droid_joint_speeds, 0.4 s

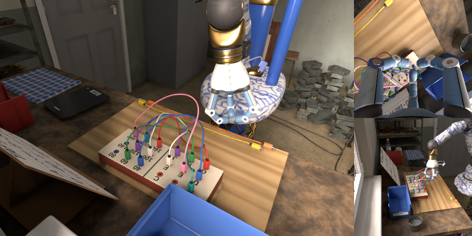R joints 11 20 28 98 4 60 -10, 502 149 195, 2 24 -97, 91 39 12, 18, tips 0 -17 133, 15 9 132, -15 9 132. Torso joints 576. Base. Camera 968 263 521, -71 -41 -58, -52 85 3

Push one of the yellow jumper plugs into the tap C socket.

[0.54, -0.40, 0.28, 1.12, 1.13, -0.60, -1.20, 0.87, 0.000, 0.000, 0.000, 0.000, 0.000, 0.000, 0.000, 0.000, 0.000, 0.000, 0.000, 0.000, 0.000]
